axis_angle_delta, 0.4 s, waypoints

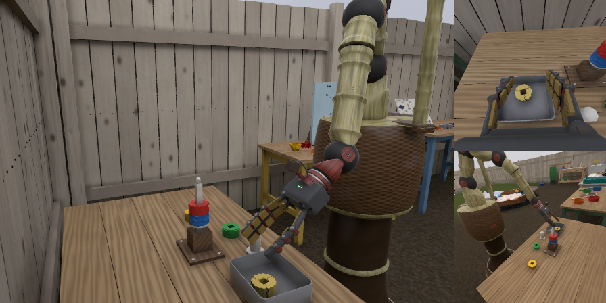R 638 382 114, 78 7 -62, 8 -100 -1, 77. Camera 937 979 474, -33 -92 -22, -94 34 0

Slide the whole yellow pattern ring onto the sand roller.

position: 0.7 -15.4 0.6; rotation: -0.01 0.06 -1.00 8.9; gripper: 8.4
